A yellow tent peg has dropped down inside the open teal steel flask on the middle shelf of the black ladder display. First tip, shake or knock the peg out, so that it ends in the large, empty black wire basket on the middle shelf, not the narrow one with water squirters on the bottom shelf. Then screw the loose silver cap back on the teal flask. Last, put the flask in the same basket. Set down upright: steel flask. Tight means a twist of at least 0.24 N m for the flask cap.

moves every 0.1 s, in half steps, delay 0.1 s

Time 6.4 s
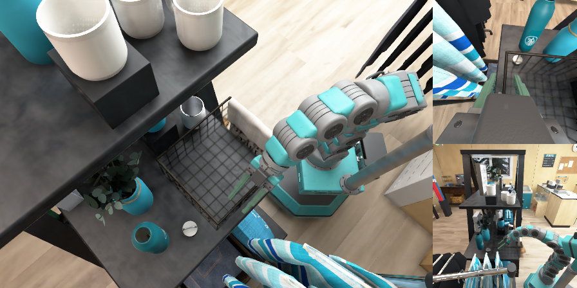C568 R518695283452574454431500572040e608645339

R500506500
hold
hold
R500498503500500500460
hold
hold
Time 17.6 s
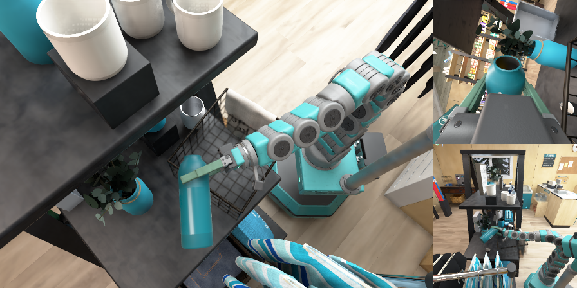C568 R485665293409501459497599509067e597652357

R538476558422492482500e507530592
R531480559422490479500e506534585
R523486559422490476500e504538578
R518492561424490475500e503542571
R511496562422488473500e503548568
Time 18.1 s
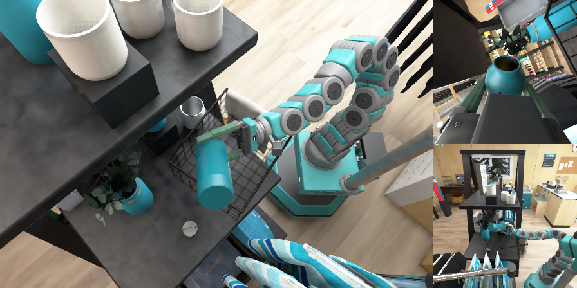C568 R495660308411487457516579441067e598661383

R510498564422484473500e507550564
R511500562425484473500e511552559
R511498559426484472500e514552554
R508496557432484475500e513546544
R507498549443486480500e516542535
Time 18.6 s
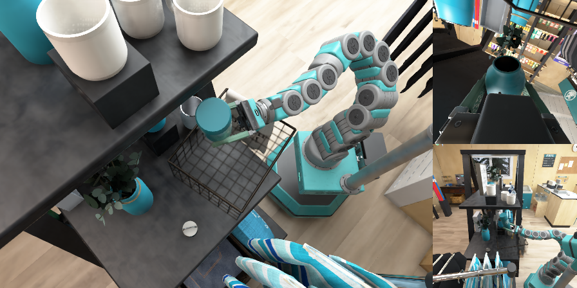C568 R498660324412478457540515410067e600676400

R507498535459488484500e516526524
R506498523472490489500e511510514
R503498514484496493500e508502506
Re504500501
R501498501499500501500
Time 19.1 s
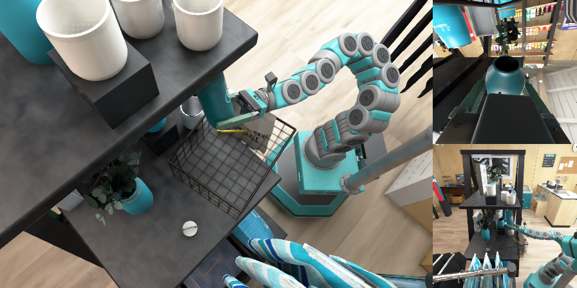C568 R500660333413475458548476415067e604682406

hold
hold
hold
hold
hold
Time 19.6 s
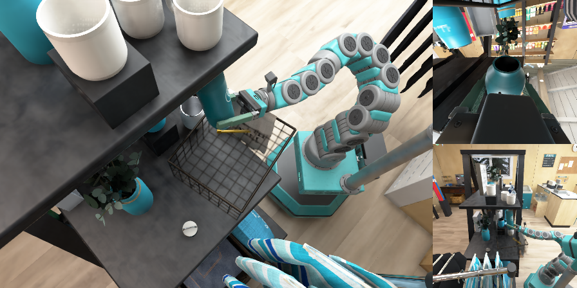C568 R500660333413474458548476416067e604683406

R500500500
hold
hold
hold
hold
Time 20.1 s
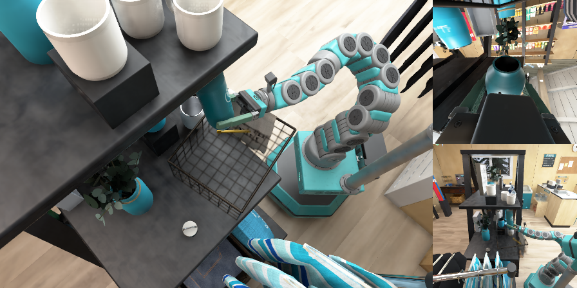C568 R500660333413474458548476416067e603683406

hold
hold
hold
R496502493508500497500e510464484
R492504486517502494500e518432467
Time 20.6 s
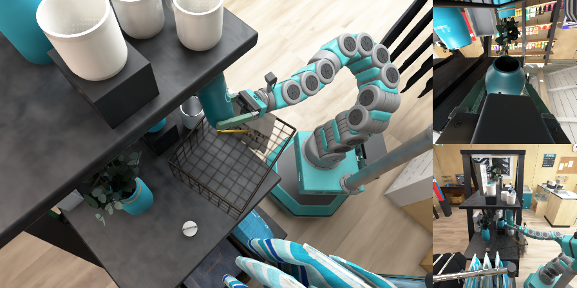C568 R500660333413474458548476416067e603683406

R489506477528504492500e524418453
R484510470538506490500e521412436
R483508466544504487500e521410422
R484508462547502487500
R484506462548500489500
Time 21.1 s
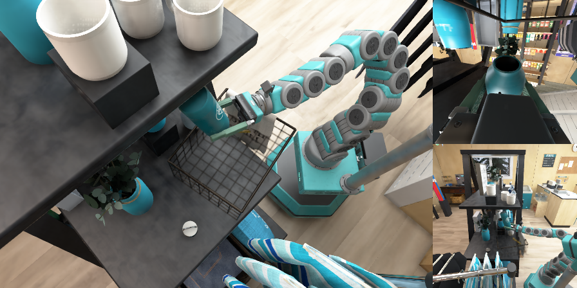C568 R496663326411496455545498411067e608661391

R480512458555496490500
R477516452566488493500
R477514455571484503500
R477510463569478513500
R479510470566474521500
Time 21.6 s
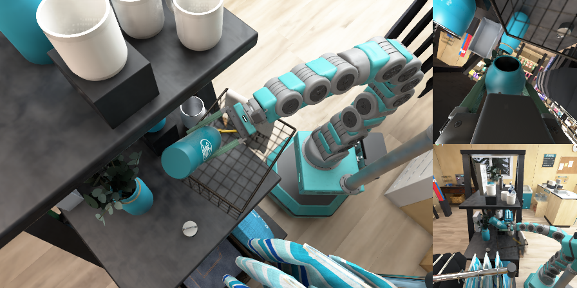C568 R491666314414526456551539423067e607646365

R480506475565472531500
R480510475565470534500
R479508476565470534500
R480506477564470535500
R483504477564468535500
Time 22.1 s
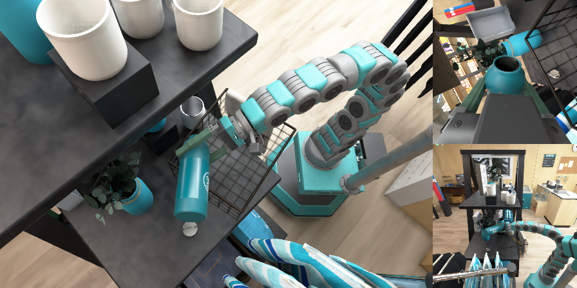C568 R484670305418535455545588487066e597646362

R483504477564468538500
R482506476564470538500
R483510475562470537500
R483508475562468537500
R483508477562468537500
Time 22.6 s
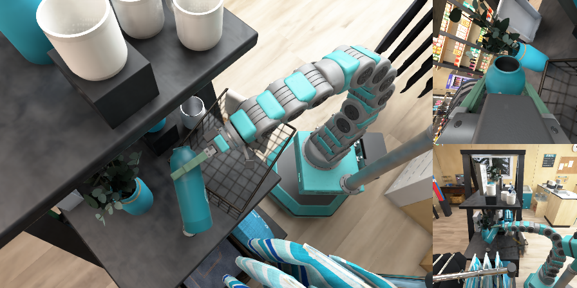C568 R479672297419535453506585553066e588648362

R483506477562468537500
R483510477562468537500
R480518480559468534500
R482530484554472528500
R487542490547476524500
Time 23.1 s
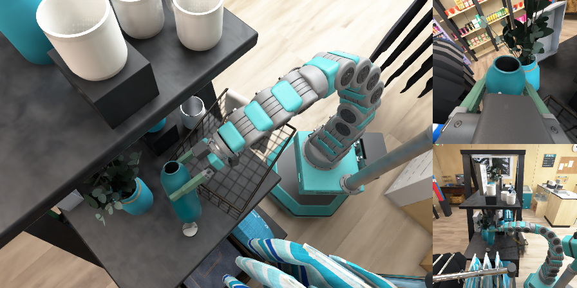C568 R473677291422538450462534586066e577652362

R493548496537480517500
R494548500525484508500
R497536503513492504500
R501524504506496503500
R503510506
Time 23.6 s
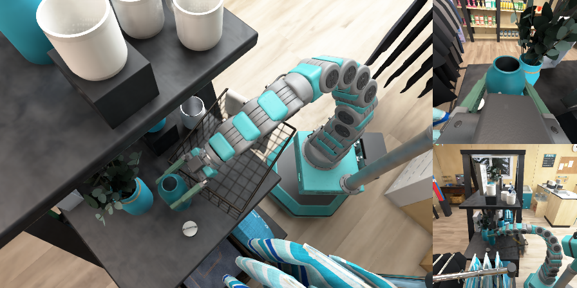C568 R470689289425542450445501583066e571657362

hold
R503498503
hold
hold
hold
R501502501
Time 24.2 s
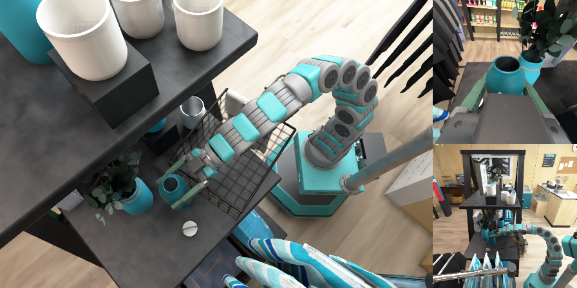C568 R470691289425542450444500583066e571658363

R501508501499500501500
R501516501
R503520503499500501500e496510504
R503514503
R503508503
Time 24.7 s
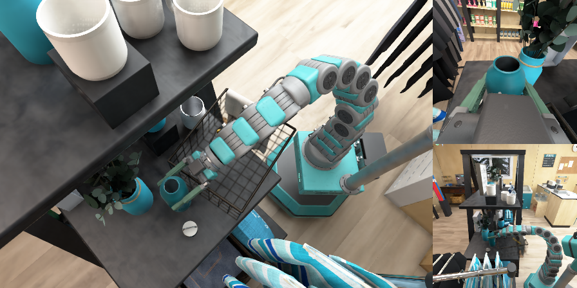C568 R470695289424541449444500583066e571659363

hold
R501500501
hold
hold
R501498501
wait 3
R501496501
hold
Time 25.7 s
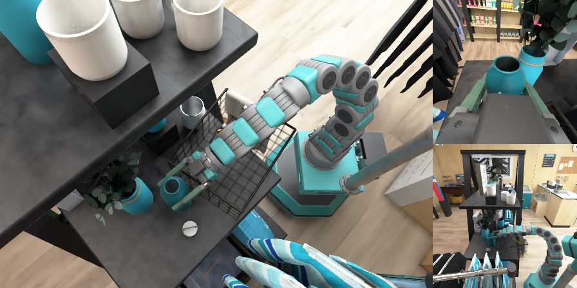C568 R470696289424541449444500583066e571660363

hold
hold
R503498503500500500514
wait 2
R501498501500500500500
hold
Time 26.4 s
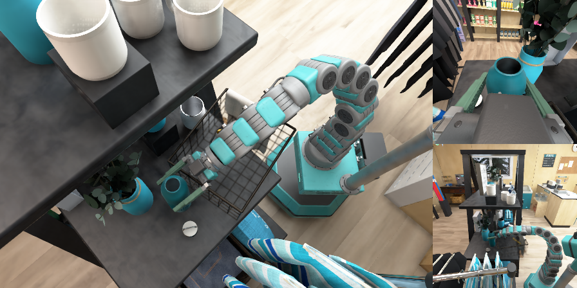C568 R470696289424541449444500583080e571660363

hold
R503496503
R503490503
R503480503
R504466504
R506452503
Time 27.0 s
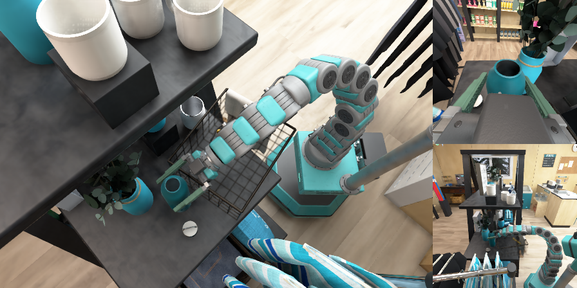C568 R470694290424541449444500583080e571659364

R511440503500502500500
R516430501501504499500
R524430496504508496500
R533442487507514490480
R541460476510520484500
